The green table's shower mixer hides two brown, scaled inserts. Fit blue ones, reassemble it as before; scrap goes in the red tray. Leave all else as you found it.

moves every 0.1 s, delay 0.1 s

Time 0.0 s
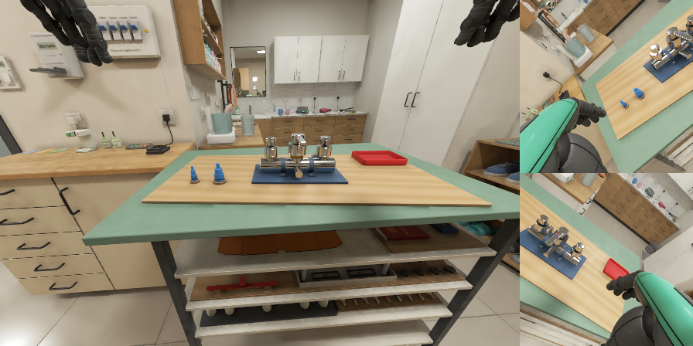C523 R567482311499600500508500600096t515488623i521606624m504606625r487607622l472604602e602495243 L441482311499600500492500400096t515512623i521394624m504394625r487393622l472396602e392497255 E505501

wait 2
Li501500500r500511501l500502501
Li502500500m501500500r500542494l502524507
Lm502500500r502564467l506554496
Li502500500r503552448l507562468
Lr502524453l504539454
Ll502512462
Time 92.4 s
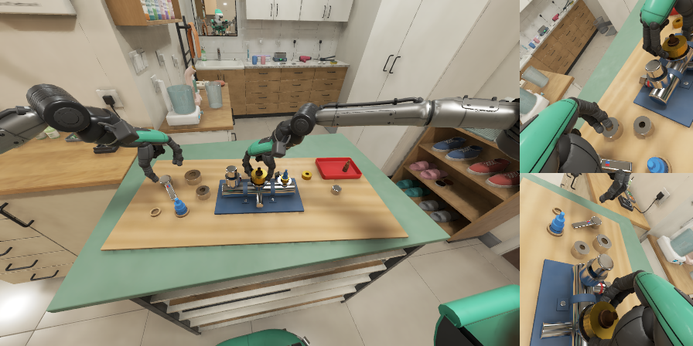C541 R499590353501600500409501540042t515517624i523574625m506574625r490542556l478542551e591520302 L437574342500600500458500409058t515490624i524417625m506417625r490459566l479461560e378545253 E489536

R499499499500450500500
R499499499500445500500
R499499499500441500500
R499499499500440500500
R500499499500439499500e441503518
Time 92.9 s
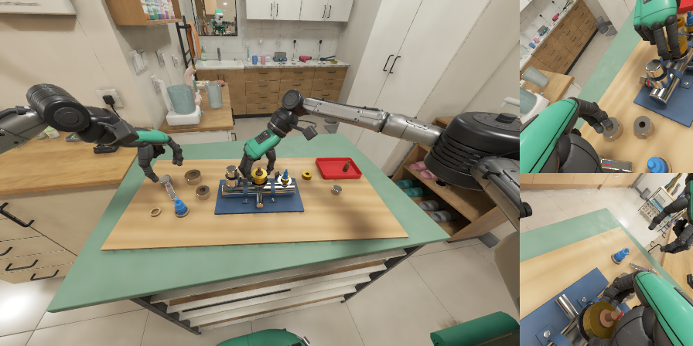C541 R500590353500600500417500445042t515517624i523575625m506574625r490542556l478542551e576537311 L437574342500600500458500409058t515490624i524417625m506417625r490459566l479461560e378545253 E489536

R500499499500439499500e436495514
R500499499501440498500
R500499500501441498500
R501499500501448498500e452494500
R501499500501458498500t499518496i500492498m499493498r500501500e466489498
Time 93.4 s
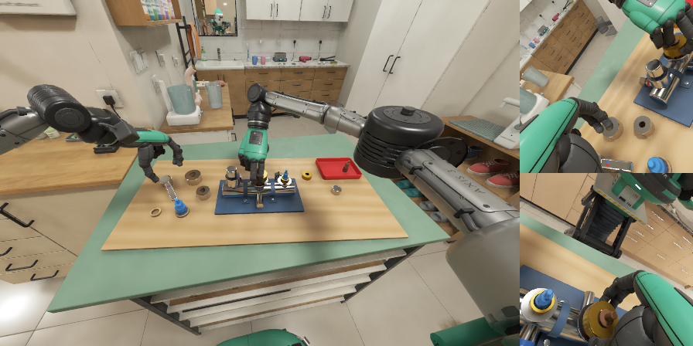C541 R499590353498600499501499400042t516517625i523575625m506574625r490542556l478542551e548536315 L437575342500600500458500409058t515490624i524417625m506417625r490459566l479461560e378545253 E489536

R502499500501475498500
R502498501501489498500
hold
R501499500
hold
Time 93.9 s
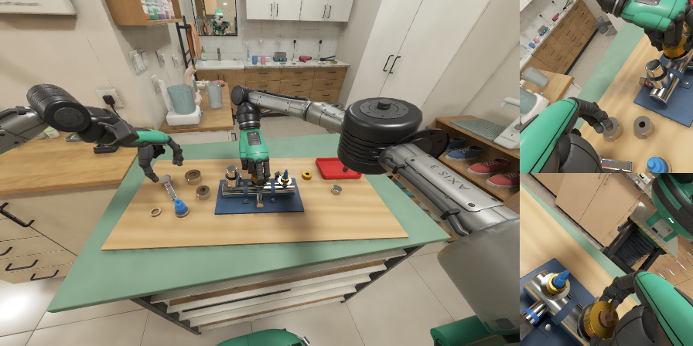C541 R500590353500600499524500403042t514518624i524575625m505575625r490543556l478542551e543534315 L437575342500600500458500409058t515490624i524417625m506417625r490459566l479461560e378545253 E489536

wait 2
Rt501515497i499493499m501493498
R500499500500501500500t501506499i500497499m500497499
R500499500500504500500t500499500i500501500m500501500
R500499500500509500500t500499500i500501500
R501499500501523500500t500498500i500502500m500502500e517498502
R501499500501538500500t500498500i500502500m500502500
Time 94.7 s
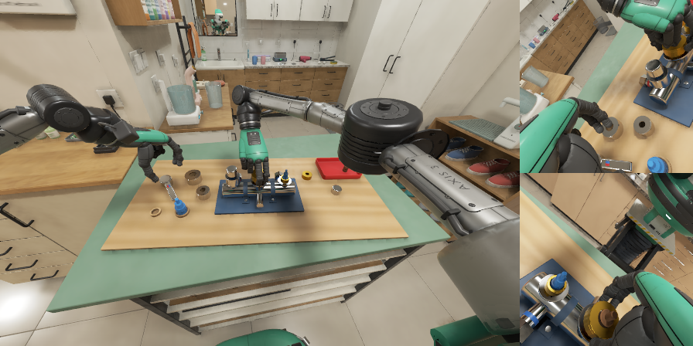C541 R500590353500600499518500402045t513516624i524576625m506576625r490543556l478542551e544534315 L437575342500600500458500409058t515490624i524417625m506417625r490459566l479461560e378545253 E489536

R501499500500550501500t500497500i500504500m500503500
R500499500500556502500t500497500i500502500e556501497
R500500500500558501500t501498500m500502500r500499502l500500503
R500499499500559501500r500498506l500499504e561495487
R500499498500559502500t501500500i499500500r500498504l501497506
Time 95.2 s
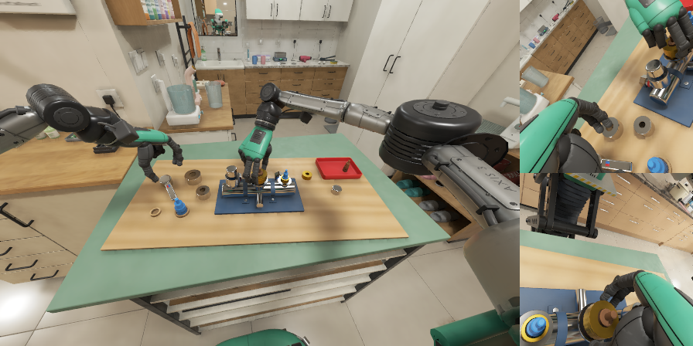C541 R500589353501600501441501419051t514513624i524580625m506579625r490543556l478542551e565534314 L437574342500600500458500409058t515490624i524417625m506417625r490459566l479461560e378545253 E489536

R500498499500559502500m501500500r500499507l501498503e553489480
R500499499500558502500r500499505l500500502
R500499500500557502500l500500502e535475479
R500499499501551502500r500500502
R500498499501544502500
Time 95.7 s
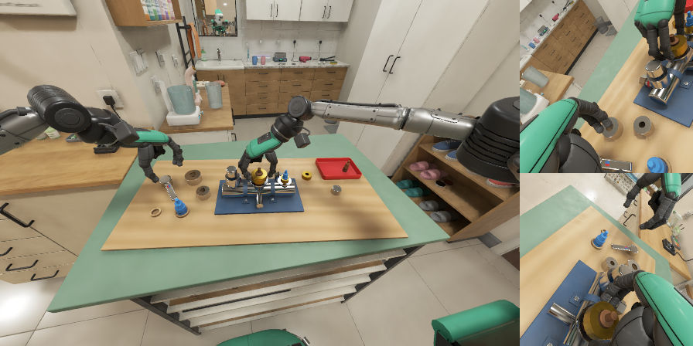C541 R500589353501600499401501515052t514513624i523580625m507580625r490540565l478540557e590524303 L437575342500600500458500409058t515490624i524417625m506417625r490459566l479461560e378545253 E489536

R500499499501540501500l501500501
R500500499500538500500e500484496
R499500499500538500500e499500501
R499500499500540500500l500499501e497515506 Le500500500
R499499500500547500500
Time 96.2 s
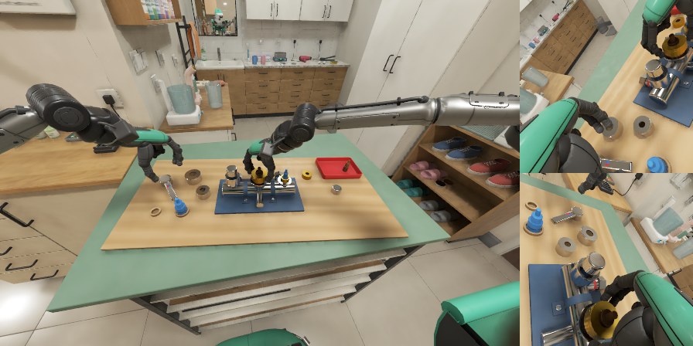C541 R500589352500600499428501569052t514513624i523580625m507580625r490540566l479540559e592518302 L437574342500600500458500409058t515490624i524417625m506417625r490459566l479461560e378545254 E489536

R499500500500553500500
R499500500501557500500
R499500500501559500500
R500500499500559499500e449500519
R500500499500559499500e447496515
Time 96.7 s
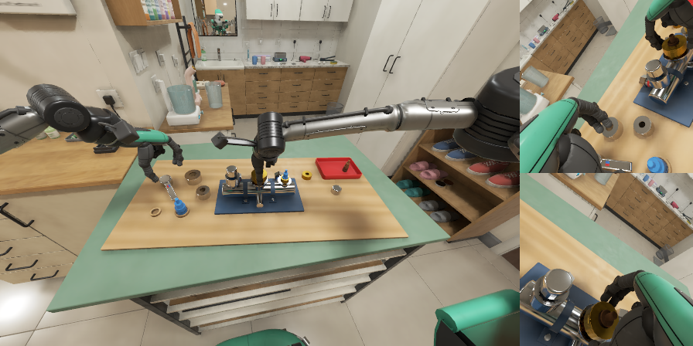C541 R499589353499600500519500598052t514513624i523580625m507580625r490540566l479539560e574521311 L437575342500600500458500409058t515490624i524417625m506417625r490459566l479461560e378545254 E489536

R500500499500559499500
R500500499500559499500e447500508
R500502498499558499500e448490502
R500500499499557500500e453490499
R499497499499550500500
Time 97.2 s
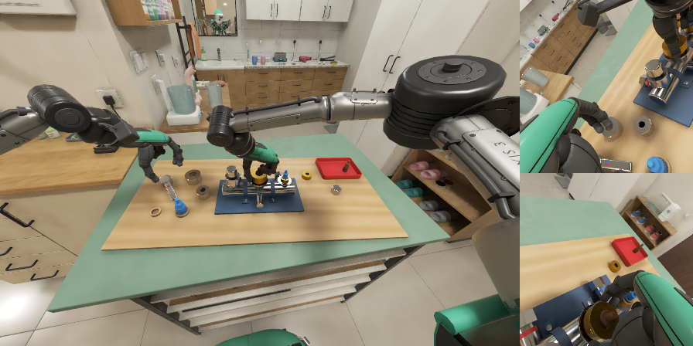C541 R500590352500600501593500537052t514513624i523580625m507580625r490540566l479539560e550518313 L437575342500600500458500409058t515490624i524417625m506417625r490459566l479461560e378545253 E489536

R500499498499540500500
R500501498499523500500
hold
hold
hold
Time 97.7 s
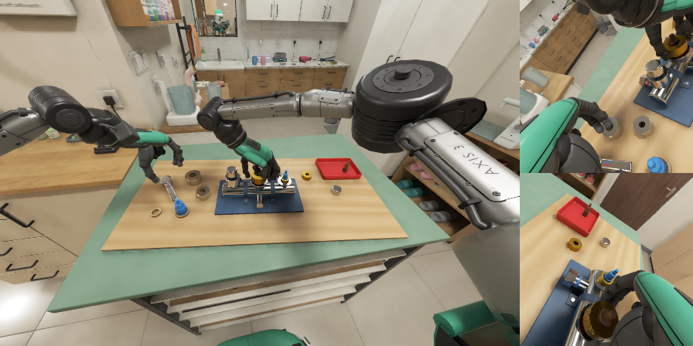C541 R499590352500600500600500490052t514513624i523580625m507580625r490540566l479539560e544522314 L437575342500600500458500409058t515490624i524417625m506417625r490459566l479461560e378545253 E489536

R500499500500500500500t501503500i500498500m500497500
R501499500500501500500t501505500i500496500m500495500
Ri500496500m500495500
R500500500500500500500t500505500i500495500m500495500
R500500500500498500500t500499500m499500500
R500500500500494500500t500504500i500499500m500498499
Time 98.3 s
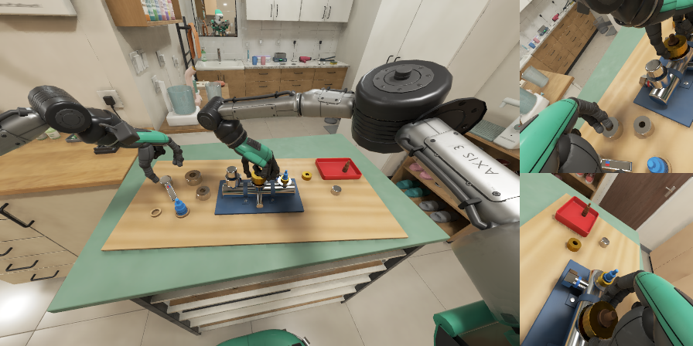C541 R499590352500600500600500490044t515517624i524576625m507576626r490540566l479539560e544522314 L437575342500600500458500409058t515490624i524417625m506417625r490459566l479461560e378545253 E489536

R500500500500483500500t501510499i500496500m500495499r500500498l500500498
R500500500500469500500t501518497i499493499m500492498r500500497l501500497e515488499
R500499500500455500500i499492499
R501499501500446500500t501517497i499490499m500490498r500500497l501501497e531481496
R501499501500442499500r500500497
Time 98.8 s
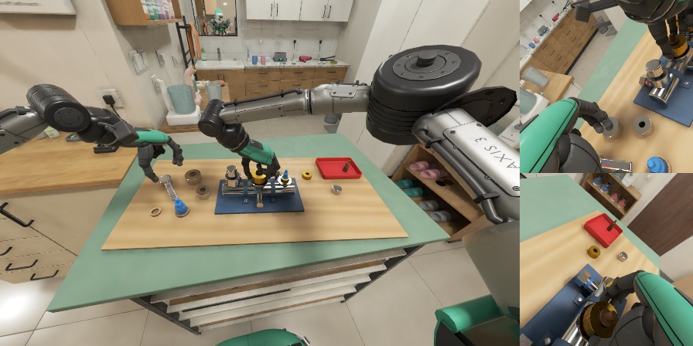C541 R500589352500600500593500538042t515519624i523576625m506575625r490540563l479539557e553516313 L437574342500600500458500409058t515490624i524417625m506417625r490459566l479461560e378545253 E489536

R500499500500441499500l500500498e543486492
R500500500500441500500r500500497l500500498e548490489
R500500500499440500500
R500500500499440500500r500501497l500501498e552501484
R499499500499441500500
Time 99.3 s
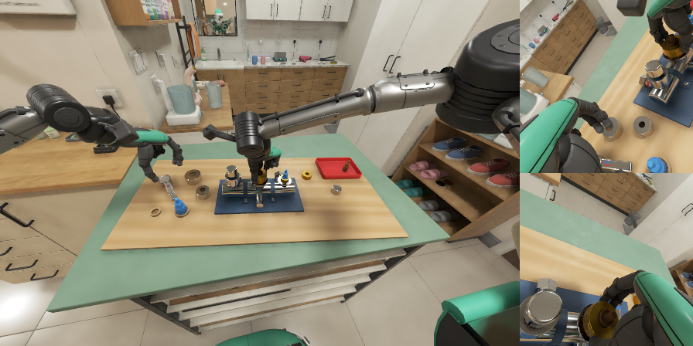C541 R500589353501600500516500599042t515518624i523575626m506574626r490540559l479540553e576512307 L437574342500600500458500409058t515490624i524417625m506417625r490459566l479461560e378545253 E489536

R499499499500445501500
R499500499500449501500r499501498l500501499e532508486
R500500499500454500500
R500499499499457500500
R499499499499460500500
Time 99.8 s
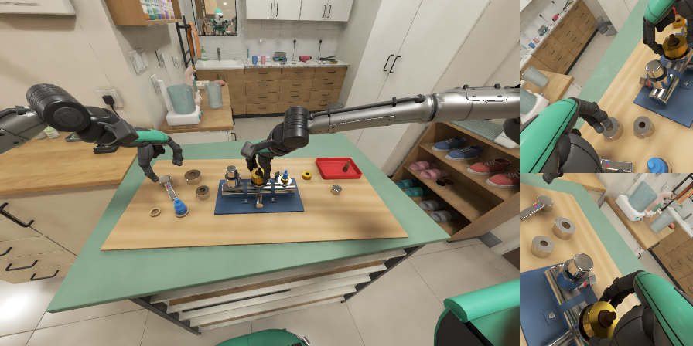C541 R499589353501600500438500579042t515518624i523575626m506574626r490542556l478541552e589515302 L437574342500600500458500409058t515490624i524417625m506417625r490459566l479461560e378545253 E489536

R499499500499460501500e506528503 Le500501500
R499499499500459501500e502540507
R499499499500457501500e496542509
R499500499500452500500
R499500499500446499500
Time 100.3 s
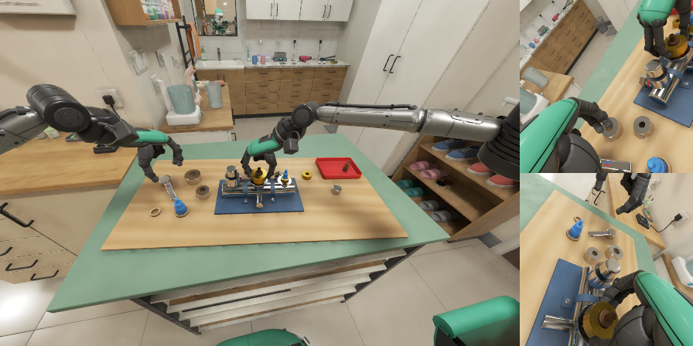C541 R500589353500600500401500512042t515518625i523575626m506574626r490542556l478541552e589532305 L437575342500600500458500409058t515490624i524417625m506417625r490459566l479461560e378545253 E489536

R500500499500441499500
R500500499500440499500e447508522
R500500499500440499500
R500500499500440499500e437496515
R501500500501440499500
